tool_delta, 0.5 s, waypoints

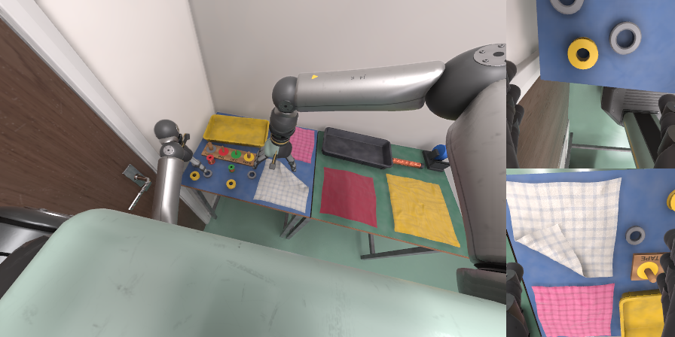R 83 551 353, 0 100 0, -98 0 22, 126, tips 0 -75 145, 23 74 147, 0 74 147, -23 74 147. L -293 657 408, 0 100 0, 98 0 -22, 126, tips 0 76 145, 23 -74 147, 0 -74 147, -23 -74 147. Base. Camera 777, 0 85 52, 100 0 0

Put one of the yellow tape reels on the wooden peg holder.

R498484505500500509500 L503497511500500505488t500489500i500511500m500511500r500511500
